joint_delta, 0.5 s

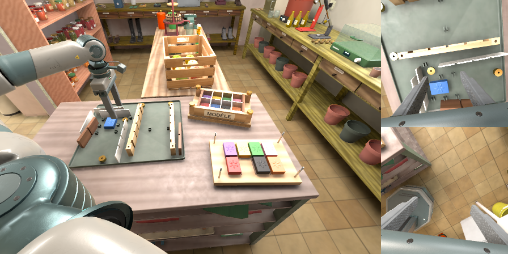R joints 100 73 -87 130 -80 98 -123, 432 -378 1031, 0 0 -100, 0 -100 0, 128. L joints 88 94 -87 105 -90 91 -42, 412 639 961, 1 1 -100, -80 -61 -1, 76. Torso joints 697. Base. Head 34 45. Camera 121 47 1425, 59 40 -70, 56 -83 0

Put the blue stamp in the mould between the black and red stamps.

R498499504499501502500500 L502517440384500449371500 T499 B500500500
